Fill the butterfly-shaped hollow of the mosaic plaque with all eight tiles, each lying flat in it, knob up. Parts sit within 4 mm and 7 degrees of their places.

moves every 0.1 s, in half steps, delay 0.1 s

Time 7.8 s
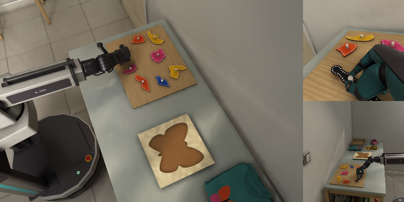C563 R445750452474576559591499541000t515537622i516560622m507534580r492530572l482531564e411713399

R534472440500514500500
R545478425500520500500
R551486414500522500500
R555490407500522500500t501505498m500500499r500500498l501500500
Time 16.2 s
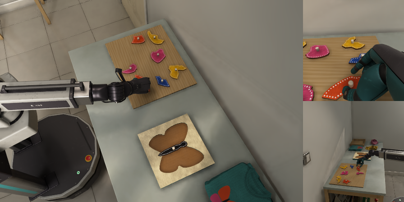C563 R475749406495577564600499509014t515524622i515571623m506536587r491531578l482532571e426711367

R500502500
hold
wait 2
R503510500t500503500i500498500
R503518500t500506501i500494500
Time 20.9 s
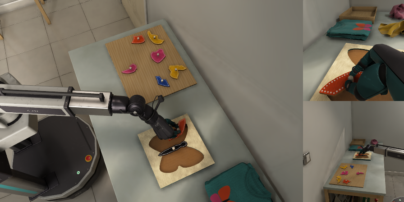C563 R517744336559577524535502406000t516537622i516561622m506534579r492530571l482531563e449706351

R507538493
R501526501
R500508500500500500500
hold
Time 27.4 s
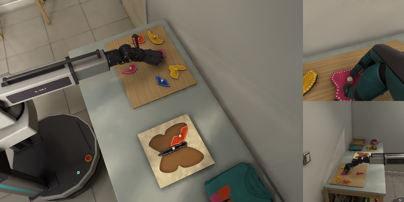C563 R495753449518577562597499474002t515532622i516563622m506536586r492532578l482532570e436715413

R501504499t500500499i500502500
Rt501503498i500502500m500499498r500499498l500500499
Rm500498496r500499496l501500497
Rm500498496l501499497
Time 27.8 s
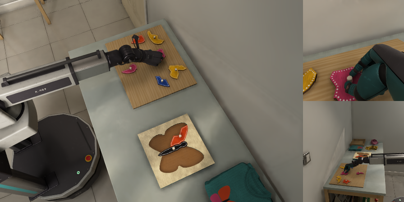C563 R495753449518577562597499474000t516535621i516563622m506536586r492532578l482532570e436715413

Rt500501500m500498496r500499496l501499497
Rt499498501i499507501m500502504r499500503l500501503
Rt499500502i499504501
Ri500499500
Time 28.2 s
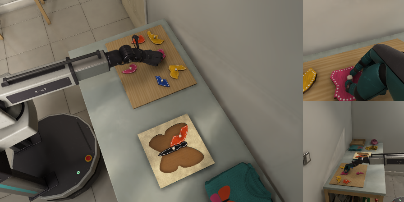C563 R495753449518577562597499474000t516536621i516566622m507535584r491530576l482531568e436715413

Ri501492499
Rt500502499i500499500
Rt500504498i500499500m500499497r500499497l501500499
Rm500498496r501499496l501499497
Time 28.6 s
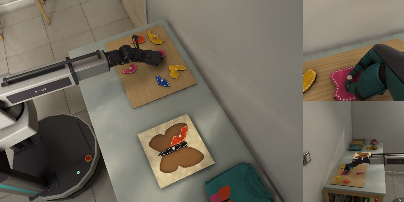C563 R495753449518577562597499474000t516537622i516563622m506537587r491531579l482532570e436715413

Rt500504499i500498500m500498496l501499496
R500498500i500497500m500498496r501499496l501499496
R500496500m500498496r500499496
R501490499t500504499m500499496
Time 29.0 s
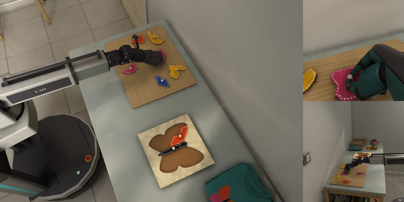C563 R495753449518577562597499474000t516539621i516563622m506535583r492530574l483531565e436715413

R502478490501504501500m500499496r500500497
R501468477500508500500
R500466456500514500500t500504499i501497499
R499472432500522500500r500500498
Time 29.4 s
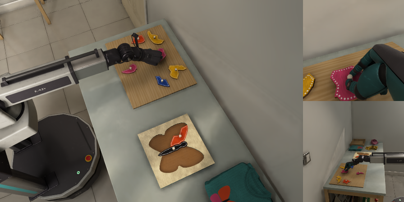C563 R495748445520577561595499470000t516540621i516563622m506534579r492530572l483531564e435711411

R498478414500528500500
R499484402500532500500
R499490400500534500500
R499494394500536500500
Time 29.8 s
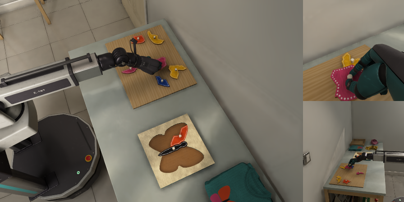C563 R495743425533576556586499450000t516540621i516563622m506534579r492530571l483531564e430707402

R499498394499536501500
R500498395497536500500
R499498397499536499500
R499500394500536500500
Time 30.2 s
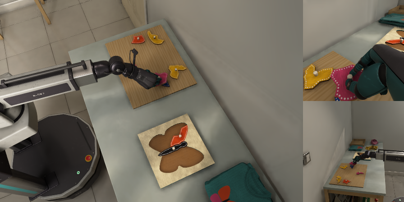C563 R495742402547576545570499428000t516540621i516563622m506534579r492530571l483531564e426706392

R500502395499536501500
R500502395497536500500
R500502395497536500500
R500502395500538500500
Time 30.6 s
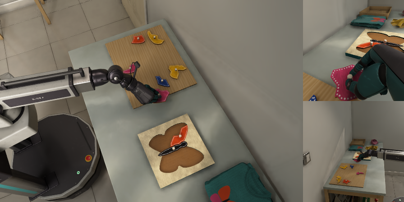C563 R495742378557576531549499413000t516540621i516563622m506534579r492530571l483531564e426706382

R502500397500536500500
R502500397499536501500
R500502395499538501500
R502502397497536500500
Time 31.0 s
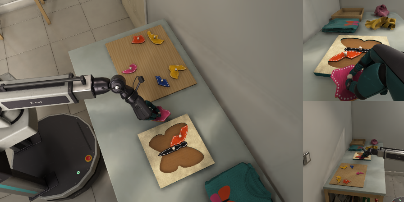C563 R494742354563576515523500403000t516540621i516563622m506534579r492530571l483531564e429706372

R503502398497536500500
R501504405499534501500
R501512417500530500500
R502520435500522500500t501505499i500497500
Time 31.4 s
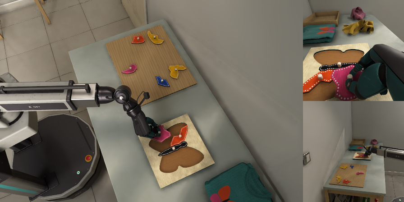C563 R494743332565576498498499400000t516540621i516563622m506534579r492530571l483531564e434706362

R502532468499512501500
R502536493
R501522501
hold
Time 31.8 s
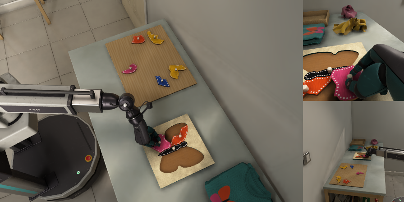C563 R494749325564576493490499400000t516541622i516564622m506534579r492530571l483531564e438711357

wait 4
R501500501
hold
R500500503
hold
R501500501
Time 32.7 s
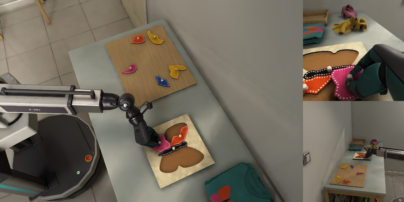C563 R494749325564576493490499400000t516540622i516564622m506534579r492530571l483531564e438712358

hold
R501504504501498499500
R500506506504496499500
R498506504
R500506503
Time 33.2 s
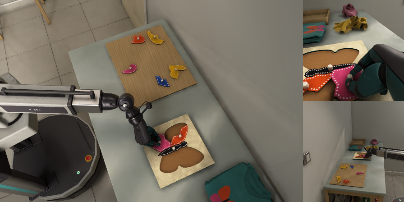C563 R494750326565576495492500400000t516540622i516564622m506534579r492530571l483531564e437712357

R501506501
R501506501
R501506501
R501506501
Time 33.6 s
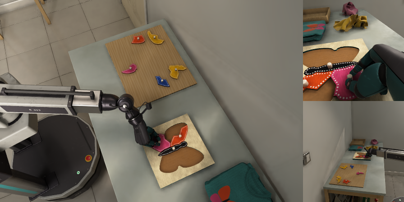C563 R494751326565576495492501400000t516541622i516564622m506534579r492530571l483531564e437713357

R501506501
hold
hold
Rt499504498i500496499
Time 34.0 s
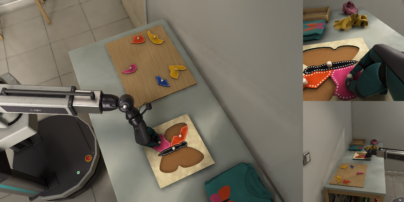C563 R494752326565576495492501400000t517541622i516564622m506534579r492530571l483531564e437714357

Rt499502499i500498499r500500499
R500498500t501500500i501500500r500499500
Rt500499500i500501500r499500500
Rr500500499
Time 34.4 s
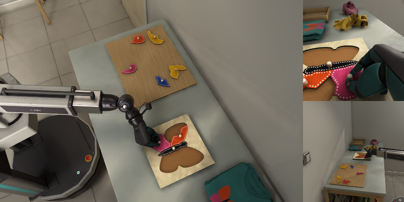C563 R494752326565576495492501400000t517540622i516565622m506534578r492529572l483531564e437714357

Rt500499500i500501500r500500499
Rt500498500i500502500
R501494501t500494500i500505501m500500501r500500501l500500501
R501484501t499487500i499508500m500501503r500501503l500500502
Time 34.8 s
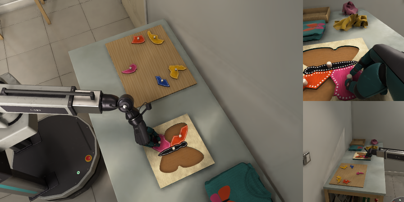C563 R494752326565576495492501400000t517539622i516566622m506534578r492529572l483531564e437714357

R501474504t499487500i499508500m500501505l499501504
R498466513t499490500i500504500m500501505r499501503
R489472535500498500500i500500499m500501505r499501503l500502504
R480482560500494500500i500498500m500501503r499501503
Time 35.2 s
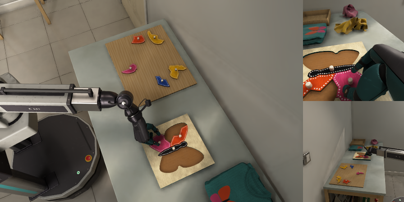C563 R494746328565576496492501400013t516526622i515574623m506535583r492530575l482532567e436709358

R472488578499494501500i500498500m500501503
R469492590499494501500
R467496594500492500500m500501501l500500501
R467498597500492500500
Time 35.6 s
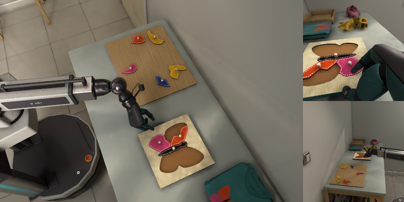C563 R487743346565576498497500400014t515525622i515571623m506536587r491531578l482533569e429707371

R467500597500492500500l500500501
R466500598500492500500
R467500597500492500500
R467502597501492501500
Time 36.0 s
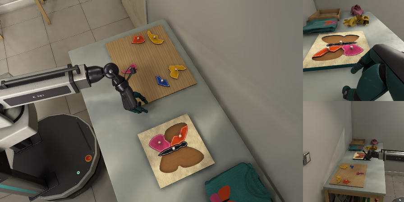C563 R478742370565576501503499400014t515525622i515571623m506536587r491531578l482532570e418707390

R467502597501492501500
R467502597500492500500
R467502597500492500500
R469504595500492503500
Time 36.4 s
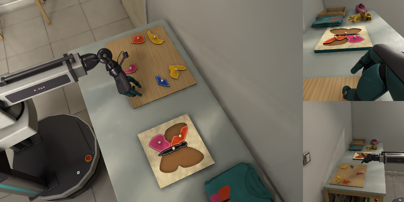C563 R471743389565576504508499400014t515525622i515571623m506536587r491531578l482532570e412707402

R467504597501492501500
R467504597500492500500
R469506595500492500500
R472510590501492501500
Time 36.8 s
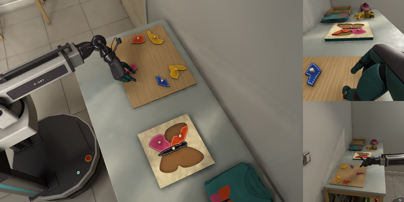C563 R464743411565576508513498401014t515525622i515571623m506536587r491531578l482532570e405707418

R475512578501492501500
R480514563
R486522541499496501500
R494526522
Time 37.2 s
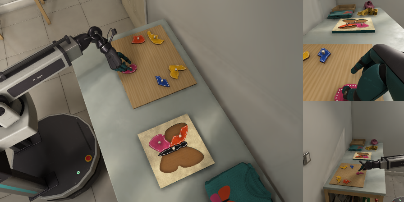C563 R458747428564576510518498402014t515525622i515571623m506536587r491531578l482532570e400710433

R500518508501498501500
hold
hold
hold
hold
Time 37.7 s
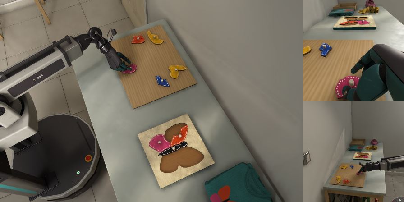C563 R457749429564576511519498402014t515525622i515571623m506536587r491531578l482532570e399712433

hold
R503500497
hold
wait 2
R501512499t500503500i500495499
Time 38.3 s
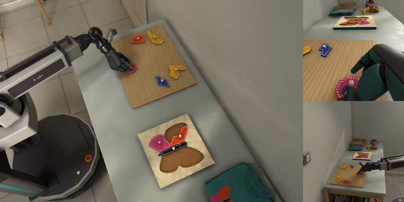C563 R458749429564576511519499402014t515525622i515571623m506536587r491531578l482532570e399712433

R503520497t499506500i500492499
R504520499501500501500t500510500i501490499
R503514500t500510500
R501508499t500504500i501494499
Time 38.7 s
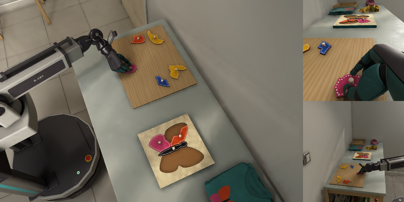C563 R458752428564576511519499402005t515530622i516564622m506536587r491531578l482532570e400714433

Rt500503500i499500500
Rt500502500i500498500
Rt500503499i500497500m500499499r500499498l501500500
Rm500498496r500499496l501499497
Rt500504499i501495499l501499496
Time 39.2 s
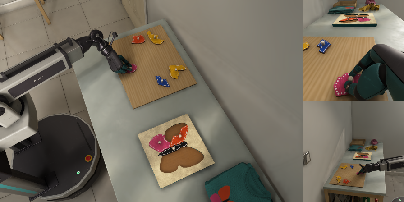C563 R458753428564576512519499402000t516535622i516560622m507536586r491531578l482532570e400715433

Rm500498496r500499496
Rt500505499m500499496r500499496l501500497
Rr500499496
R501496501m500500497
R501490499
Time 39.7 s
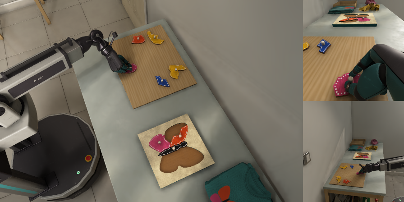C563 R458753428564576512519499402000t516536622i517559622m507534581r491530573l482531564e400715433

R505480490
R509470480m500500499r500500498l501500500
R517468459
R526472437
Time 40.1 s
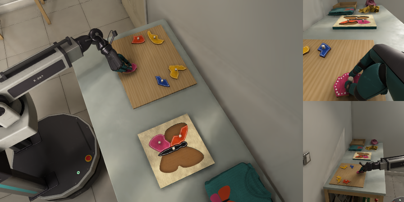C563 R459749426563576512519499402000t515536622i517559622m507534579r491530572l483531564e400711431

R535478418
R538484406
R540490399
R541494398
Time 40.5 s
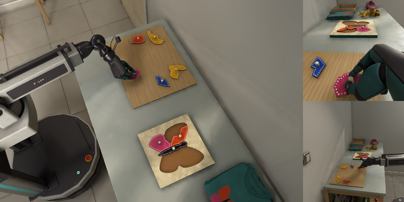C563 R465743409563577512519500402000t515536622i517559622m507534578r492530572l483531563e405707416

R541496398499500499500
R540496399
R541498398
R543500399500500500500
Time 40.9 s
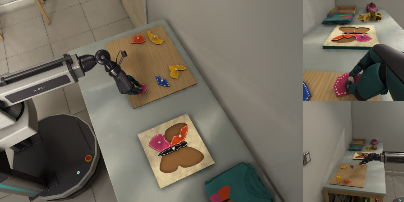C563 R474742387563577512520499402000t515536622i517559622m507534578r492530572l483531563e411706398

R540500399
R541500398t501505498r500500498
R541500398499500499500
R541500398
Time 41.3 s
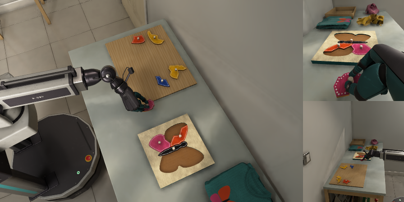C563 R484742361563577513520500402000t515536622i517559622m507534578r492530571l483531563e421706375

R540500399
R541500398500500500500
R543500399
R543502399
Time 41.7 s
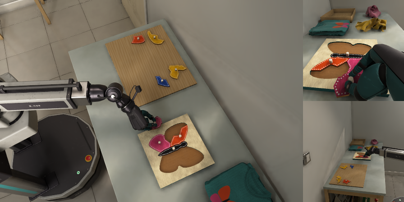C563 R491742341563577513521500402000t515536622i517559622m507534578r492530571l483531563e427706361

R543502399499500499500
R541502398
R541502401
R538504406
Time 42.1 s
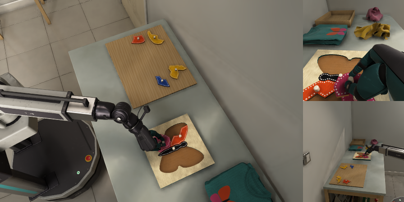C563 R500742319563577514521500402000t515536622i517559622m507534578r492530571l483531563e436706342

R534512419500500500500
R527520436
R515530464t502505499
R506536489
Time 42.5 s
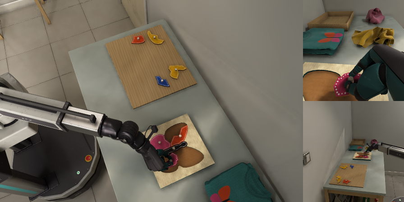C563 R508745300563577514522500402000t515536622i517559622m507534578r492530571l483531563e444709326

R501524501
hold
hold
hold
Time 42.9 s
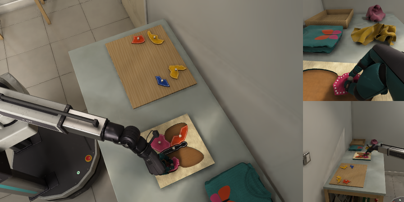C563 R508750299563576514522500402000t517536622i517559622m507534578r492530571l483531563e444712326

hold
hold
R500500503
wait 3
R501502501501494501500
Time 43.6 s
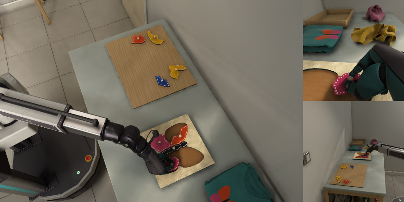C563 R508750299563577514522500402000t517536622i517559622m507534578r492530571l483531563e444712326

R501506501500488503500
R500506500
R500506500
R501508501
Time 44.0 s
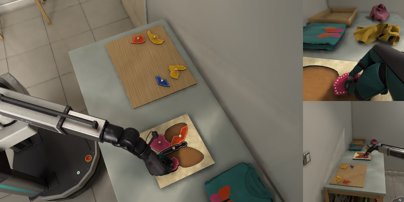C563 R508751299561577517527500404000t517536622i517559622m507534578r492530571l483531563e443712324

R501508501
R501504499
R503502494
hold
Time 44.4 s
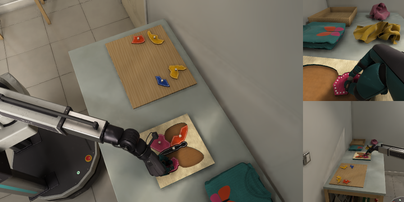C563 R508752299561577517527500404000t517536622i517559622m507534578r492530571l483531563e443714324

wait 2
Rt500502499i500498500r500500499
Rt500499500i500499500r500500501
Ri500501500r499500500
Rr500500499
Rt500499500i500502500r500500499
R501498501
R501492501t500495500i499505501m500500501l500500501
R501484501t499492500i499508501m500501504r500501503l500500502
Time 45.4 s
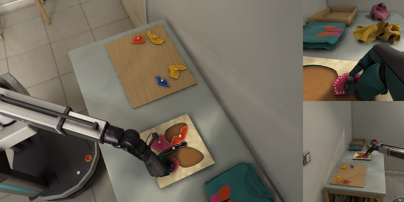C563 R508752298561577517527500404000t517534622i516561622m507534578r492530572l483531563e444714323

R500474506500498500500t499491500i499510501m500502506l500500504
R498466516m500502506l500501506
R492470541500498500500m500501504r499501503
R485480569500498500500m500501503l500501502
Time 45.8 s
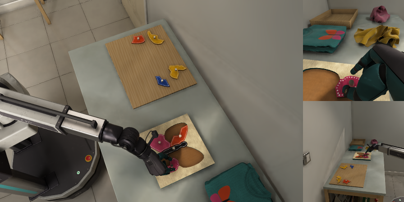C563 R508746301561577518527501404013t516525622i515571623m507536584r492531575l482531567e442708327

R480488587500496500500r500500502l500501502
R479492597500496500500r500500501l500501502
R477496604500496500500
R477498607500494500500
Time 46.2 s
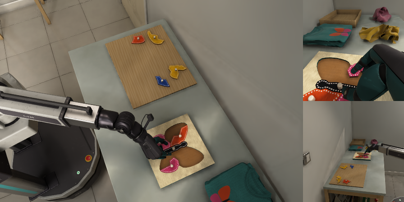C563 R504743318561577519529500404015t515524622i515571623m507536587r491531578l482532569e438706339

R480498604500494500500
R478498605500494500500
R477500604
R478500605501496501500
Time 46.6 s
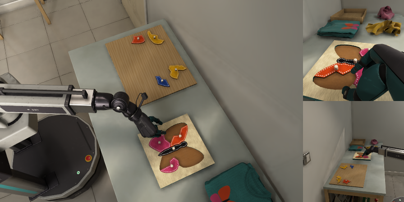C563 R498743341560577521533500406015t515524622i515571623m507536587r491532578l482533570e431706357

R478500605501494501500
R477500604500494500500
R477500604500494500500
R477502604
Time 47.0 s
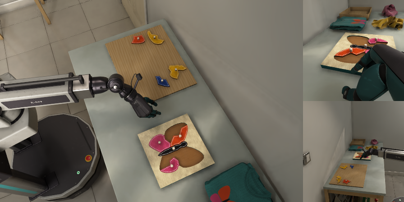C563 R492742367560577522536499407015t515524622i515571623m507536587r491532578l482533570e424706379

R480502604501494501500
R478502605
R478500605500494500500
R477500604500494500500
